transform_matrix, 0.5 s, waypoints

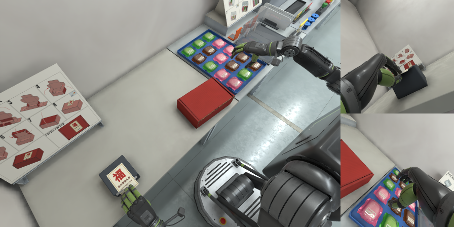R 497 -253 951, 29 12 -95, 89 34 32, 73, tips 15 3 124, 21 91 126, 4 91 125, -12 91 122, -27 92 108. L 327 506 855, 90 11 -42, -42 -5 -91, 2, tips 15 -39 124, 21 -55 126, 4 -56 125, -13 -49 122, -28 -52 109. Base. Camera 181 429 1597, 39 -29 -87, -60 -80 0
right matrix: -0.359 0.886 0.294 0.497 0.933 0.339 0.118 -0.253 0.004 0.317 -0.948 0.951; gripper: 0.073; thumb: 0.015 0.003 0.124; index: 0.021 0.091 0.126; middle: 0.004 0.091 0.125; ring: -0.012 0.091 0.122; little: -0.027 0.092 0.108
left matrix: 0.126 -0.415 0.901 0.327 -0.992 -0.052 0.115 0.506 -0.001 -0.908 -0.418 0.855; gripper: 0.002; thumb: 0.015 -0.039 0.124; index: 0.021 -0.055 0.126; middle: 0.004 -0.056 0.125; ring: -0.013 -0.049 0.122; little: -0.028 -0.052 0.109
base: 0.000 0.000 0.000

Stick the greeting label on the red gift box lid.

right matrix: -0.359 0.886 0.294 0.497 0.933 0.339 0.118 -0.252 0.004 0.317 -0.949 0.951; gripper: 0.072; index: 0.021 0.090 0.125; middle: 0.004 0.090 0.125
left matrix: 0.126 -0.419 0.899 0.328 -0.992 -0.052 0.115 0.506 -0.001 -0.907 -0.422 0.853; gripper: 0.000; thumb: 0.016 -0.048 0.121; index: 0.020 -0.044 0.123; middle: 0.004 -0.053 0.124; little: -0.027 -0.052 0.109
